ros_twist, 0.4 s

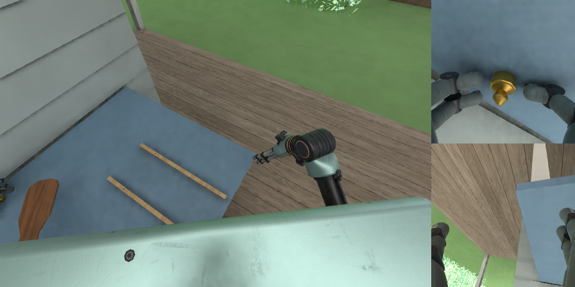R 417 -254 121, 48 10 -87, -59 77 -23, 126, tips 0 -75 146, 12 74 147, -12 74 147. L 352 835 6, 9 43 -90, -98 -12 -15, 42, tips 0 30 129, 12 -29 131, -12 -30 131. Base. Camera 118 -6 700, 50 -5 -87, -10 -99 0

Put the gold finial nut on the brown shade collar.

right_twist: {linear: {x: 0.000, y: 0.000, z: 0.000}, angular: {x: 0.00, y: 0.00, z: 0.00}}
right_gripper: {position: 0.126}
right_thumb: {thumb_x: 0.000, thumb_y: 0.000, thumb_z: 0.000}
right_index: {index_x: 0.000, index_y: 0.000, index_z: 0.000}
right_middle: {middle_x: 0.000, middle_y: 0.000, middle_z: 0.000}
left_twist: {linear: {x: 0.000, y: 0.000, z: 0.000}, angular: {x: 0.00, y: 0.00, z: 0.00}}
left_gripper: {position: 0.021}
left_thumb: {thumb_x: 0.000, thumb_y: -0.031, thumb_z: 0.001}
left_index: {index_x: 0.000, index_y: 0.031, index_z: 0.000}
left_middle: {middle_x: 0.000, middle_y: 0.031, middle_z: 0.000}
cmd_vel: {linear: {x: 0.000, y: 0.000}, angular: {z: 0.000}}
